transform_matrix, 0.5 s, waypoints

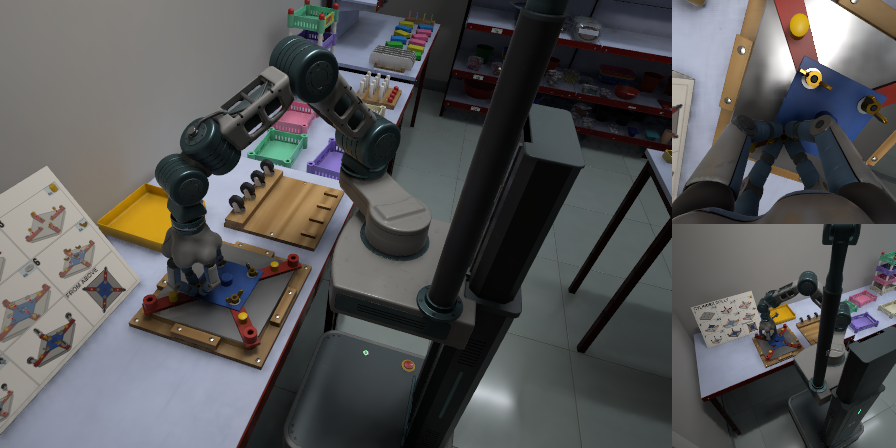R 421 240 50, 0 0 -100, -93 37 0, 11, tips 0 -15 157, 15 0 157, 0 15 157, -16 0 157. Base. Camera 23 777 754, 17 -75 -63, -95 -29 9
matrix: -0.366 -0.931 0.000 0.421 -0.931 0.366 0.000 0.240 0.000 0.000 -1.000 0.050; gripper: 0.011; thumb: 0.000 -0.015 0.157; index: 0.015 0.000 0.157; middle: 0.000 0.015 0.157; ring: -0.016 0.000 0.157
base: 0.000 0.000 0.000

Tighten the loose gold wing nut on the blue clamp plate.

matrix: -0.975 -0.223 -0.001 0.421 -0.223 0.975 -0.001 0.240 0.001 -0.001 -1.000 0.051; gripper: 0.000; thumb: 0.000 -0.001 0.150; index: -0.005 0.000 0.145; middle: 0.000 -0.006 0.145; ring: 0.005 0.000 0.145
